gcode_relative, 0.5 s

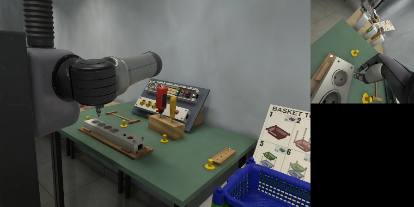R 485 195 85, 1 -2 -100, 59 81 -1, 0, tips 12 29 105, 13 47 105, 5 37 61, -9 35 53. Base. Camera -343 -532 433, 86 43 -26, 46 -89 5

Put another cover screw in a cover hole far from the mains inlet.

G91 G1 X-1.2 Y8.1 Z-4.4 A0.0 B0.0 C0.5 S0.0
